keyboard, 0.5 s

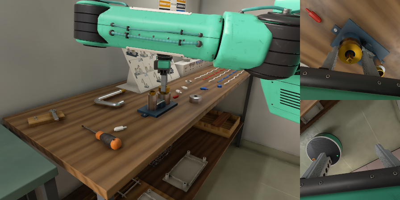R 744 25 1118, 0 100 0, 87 0 49, 110. L 64 262 832, 1 100 1, -16 1 -99, 51. Base. Camera 351, 0 36 93, 100 -1 0

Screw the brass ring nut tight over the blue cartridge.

L> e63 x10
